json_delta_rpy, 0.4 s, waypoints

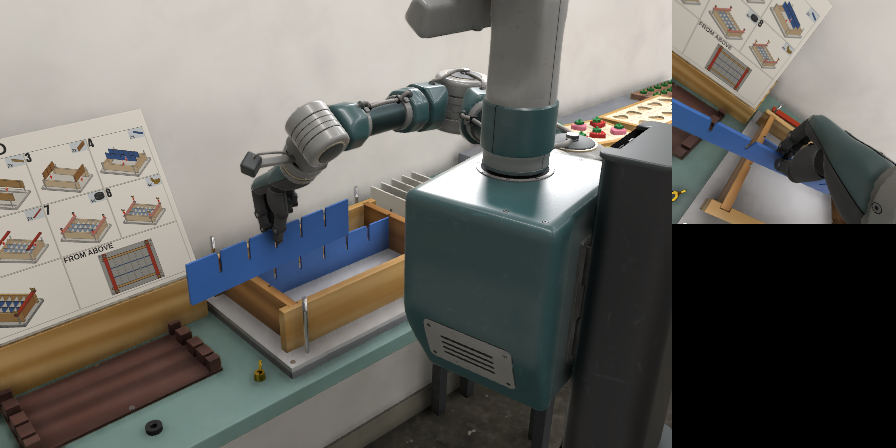R 489 -54 164, 2 0 -100, 98 -18 2, 0, tips 14 40 125, 21 52 125, 4 55 126, -10 40 66, -21 39 59. Base. Camera -253 630 660, 60 -67 -43, -76 -65 -3

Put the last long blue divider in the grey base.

{"arm": {"position": {"x": -27.6, "y": -148.2, "z": -16.4}, "rotation": {"roll": 0.1, "pitch": 1.8, "yaw": 0.1}, "thumb": {"thumb_x": 1.0, "thumb_y": 15.7, "thumb_z": -5.5}, "index": {"index_x": -1.2, "index_y": -12.1, "index_z": -5.3}, "middle": {"middle_x": 0.3, "middle_y": -3.7, "middle_z": -1.6}, "ring": {"ring_x": 0.0, "ring_y": 0.0, "ring_z": 0.4}, "little": {"little_x": 0.4, "little_y": 0.1, "little_z": 0.4}}}
